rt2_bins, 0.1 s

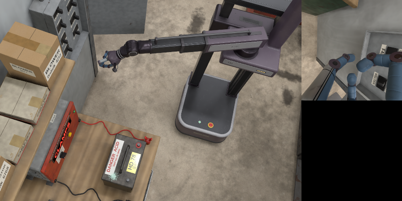R 400 -811 1133, 25 -68 -68, -35 -72 60, 9, tips 0 0 147, 17 9 109, -16 9 108. Camera 1313 -394 2846, -41 -4 -91, -27 96 8

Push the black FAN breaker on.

0 128 132 127 129 129 130 238 128 128 128 128 128 128 128 128 128
